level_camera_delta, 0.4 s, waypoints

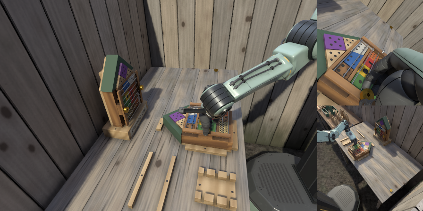R 140 524 528, -1 100 1, 25 0 97, 18, tips 21 38 148, 31 75 150, 8 75 149, -14 52 67. Base. Camera 637, -6 59 80, 99 10 0

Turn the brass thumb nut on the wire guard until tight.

R500496501500504500502t499499500i500501500m500501500r500500501 B500500500
